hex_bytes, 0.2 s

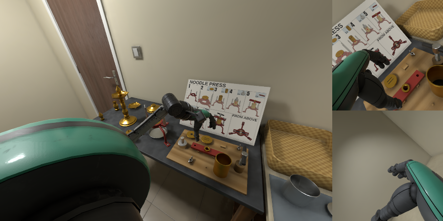R 545 143 -230, 12 -11 99, 97 -21 -14, 96, tips 15 -12 123, 21 106 124, 4 106 125, -13 107 122, -28 104 102. L 138 363 380, 22 97 -4, -80 16 -58, 81, tips 15 1 125, 24 -94 126, 6 -95 126, -10 -40 66, -21 -39 59. Base. Head 52 29. Camera 519, -4 54 84, 100 8 0

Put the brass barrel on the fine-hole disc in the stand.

8008008008008008000008008008008008008008008008008008008008008008009DF8578B973D9F37AF29E800800800800800800800800800800800800800800800800800800800800
